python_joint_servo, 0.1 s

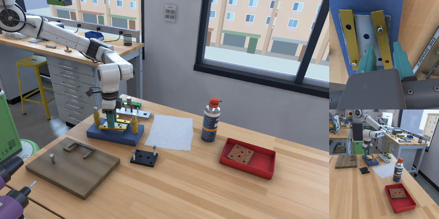R joints -56 62 90 98 -63 -94 -62, 771 14 88, -1 0 -100, 36 -93 0, 31. Torso joints 594. Base. Camera 1281 -687 667, -31 80 -51, 92 38 4
arm.servo_j([-0.985, 1.086, 1.573, 1.710, -1.095, -1.636, -1.079])
arm.gripper.move(0.031)
torso.move(0.594)
base.move(0.000, 0.000, 0.000)

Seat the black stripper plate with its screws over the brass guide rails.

arm.servo_j([-0.989, 1.066, 1.597, 1.687, -1.072, -1.605, -1.060])
